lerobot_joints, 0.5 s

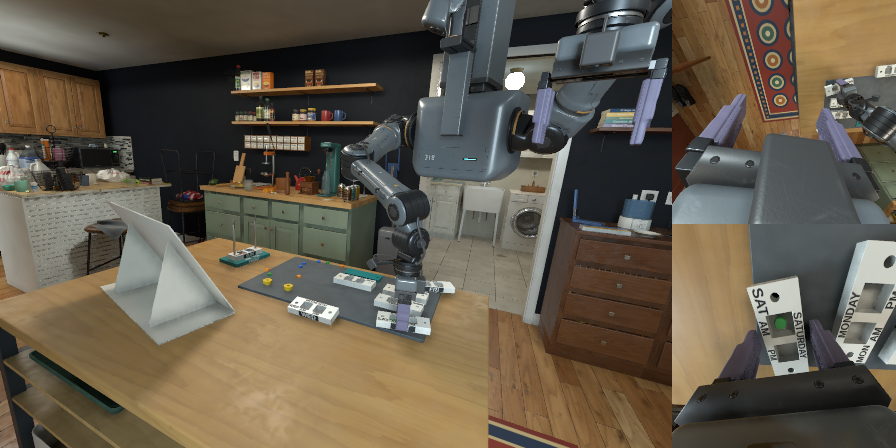R joints 71 -7 -103 62 -72 -12 39, 447 80 31, 0 0 -100, -86 -51 0, 64. L joints 141 32 -143 76 -83 45 116, 542 374 470, 0 0 -100, 0 -100 0, 94. Torso joints 777. Base. Camera 1086 425 432, -72 -66 -23, -68 73 5
{"right_j1.pos": 71.4, "right_j2.pos": -7.2, "right_j3.pos": -102.7, "right_j4.pos": 61.8, "right_j5.pos": -72.1, "right_j6.pos": -11.6, "right_j7.pos": 38.6, "right_grip.pos": 68, "left_j1.pos": 141.3, "left_j2.pos": 32.0, "left_j3.pos": -142.7, "left_j4.pos": 76.1, "left_j5.pos": -83.4, "left_j6.pos": 44.5, "left_j7.pos": 116.5, "left_grip.pos": 100, "t1.pos": 776.6, "forward.pos": 0.0, "left.pos": 0.0, "turn_left.pos": 0.0}

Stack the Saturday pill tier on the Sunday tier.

{"right_j1.pos": 71.3, "right_j2.pos": -7.3, "right_j3.pos": -102.8, "right_j4.pos": 61.6, "right_j5.pos": -71.9, "right_j6.pos": -11.6, "right_j7.pos": 38.5, "right_grip.pos": 45, "left_j1.pos": 141.3, "left_j2.pos": 32.0, "left_j3.pos": -142.7, "left_j4.pos": 76.1, "left_j5.pos": -83.4, "left_j6.pos": 44.5, "left_j7.pos": 116.5, "left_grip.pos": 100, "t1.pos": 776.5, "forward.pos": 0.0, "left.pos": 0.0, "turn_left.pos": 0.0}
